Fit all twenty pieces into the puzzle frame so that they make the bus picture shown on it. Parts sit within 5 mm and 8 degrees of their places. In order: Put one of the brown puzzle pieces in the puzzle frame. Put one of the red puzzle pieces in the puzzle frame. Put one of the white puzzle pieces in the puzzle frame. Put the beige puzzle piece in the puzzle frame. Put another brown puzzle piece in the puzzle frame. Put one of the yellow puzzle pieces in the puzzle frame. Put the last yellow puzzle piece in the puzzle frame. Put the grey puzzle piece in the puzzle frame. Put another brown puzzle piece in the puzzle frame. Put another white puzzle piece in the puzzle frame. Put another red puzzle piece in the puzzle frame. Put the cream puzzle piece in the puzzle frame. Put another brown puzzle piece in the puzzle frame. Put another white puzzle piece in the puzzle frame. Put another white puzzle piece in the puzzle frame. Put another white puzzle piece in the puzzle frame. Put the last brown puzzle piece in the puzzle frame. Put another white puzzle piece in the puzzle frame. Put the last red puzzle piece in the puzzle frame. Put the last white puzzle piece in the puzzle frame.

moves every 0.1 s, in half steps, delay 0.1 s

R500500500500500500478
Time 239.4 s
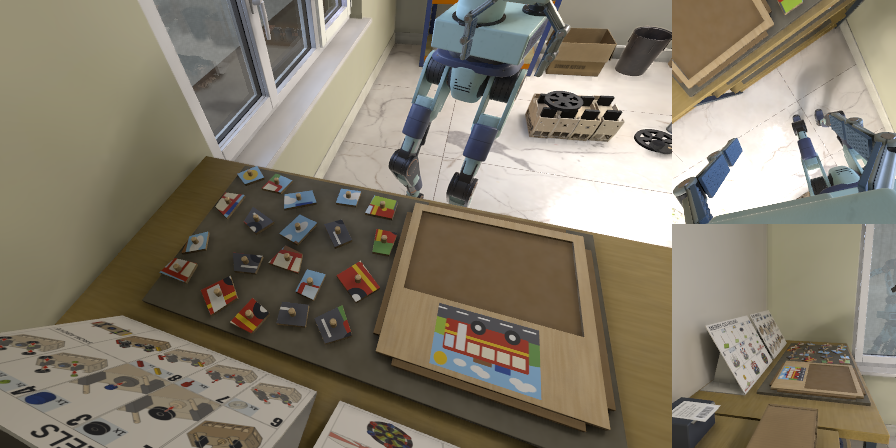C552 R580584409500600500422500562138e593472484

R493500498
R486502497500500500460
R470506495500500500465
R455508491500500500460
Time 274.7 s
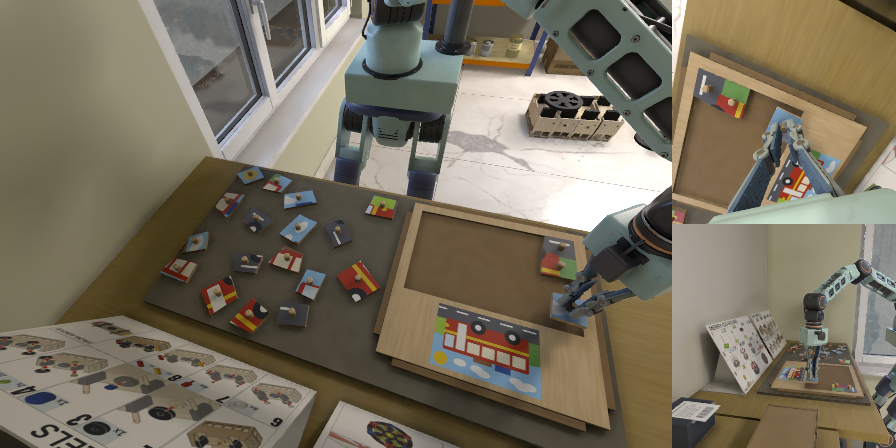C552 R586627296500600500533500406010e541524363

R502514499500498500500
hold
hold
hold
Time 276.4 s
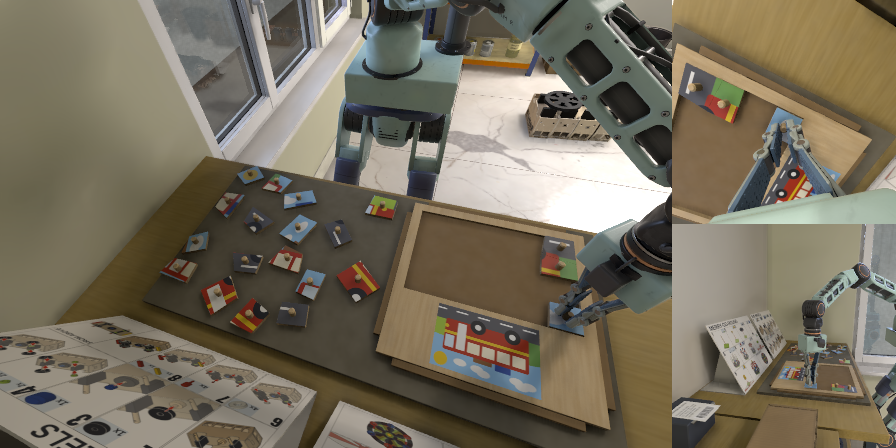C552 R587632295500600500535500406010e542527362

R501500497
hold
hold
hold
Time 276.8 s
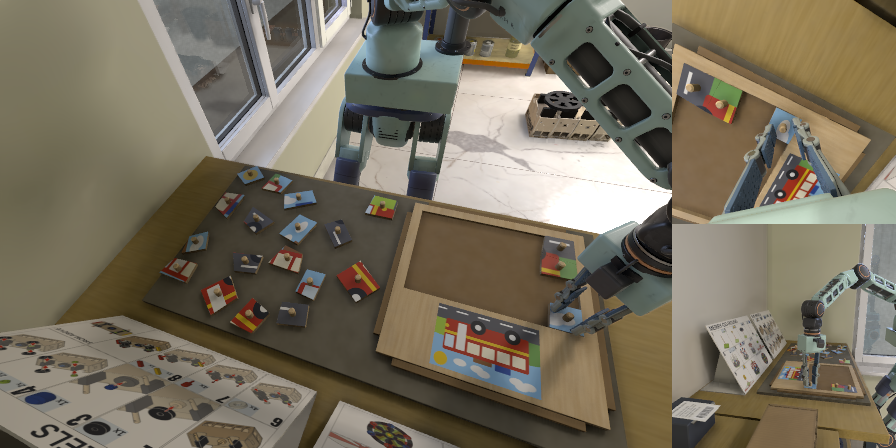C552 R587632295500600500535500406031e542528361

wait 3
R500490500
R498478501
R492470506500502500500
R482468513500506500500
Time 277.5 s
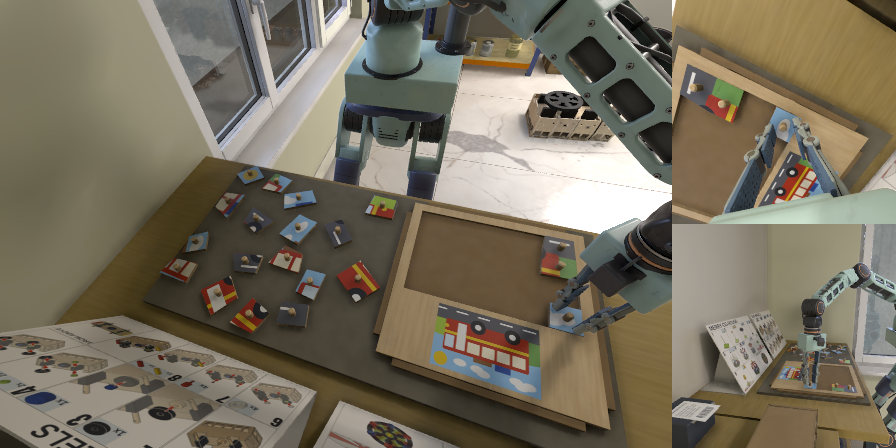C552 R586628295500600500535500406031e541525363

R467472523500512500500
R454476533500516500500
R439482545500520500500
R429488552502520499500
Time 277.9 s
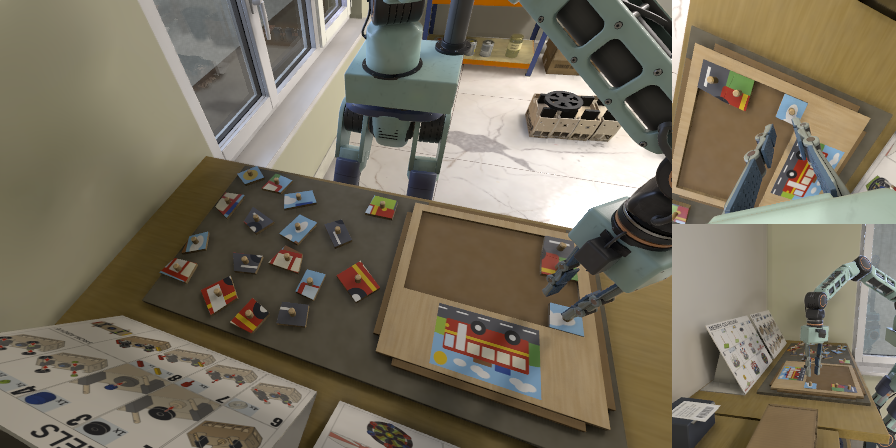C552 R576623302500600499523499403031e533513368

R420494556503518501500
R415498559503518501500
R416500560500518500500
R414500561500518500500
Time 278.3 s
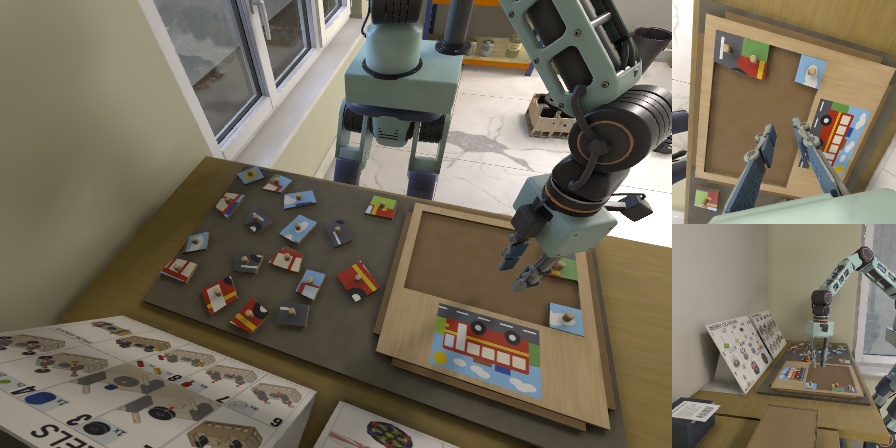C552 R561622313500600499511499401031e523500377

R414500561503518501500
R416500560503518501500
R416500560503518501500
R414498561503518501500
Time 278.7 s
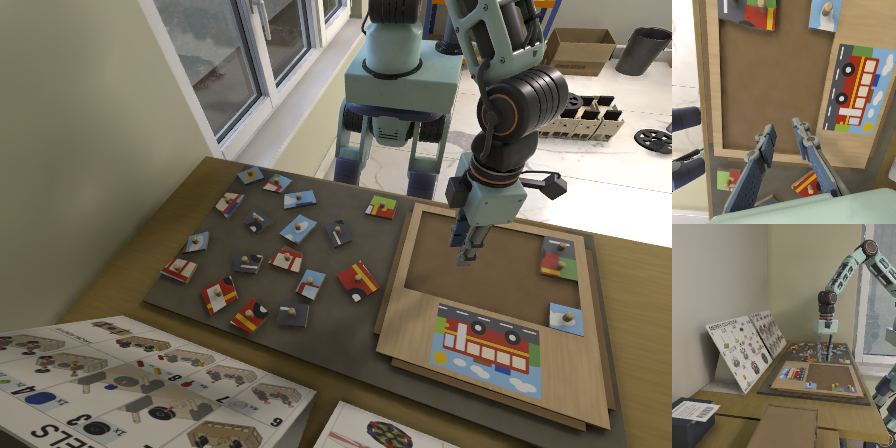C552 R542622327500600499497499400031e515491388

R416500560500518500500
R416500560500518500500
R414500561503518501500
R414500561503518501500
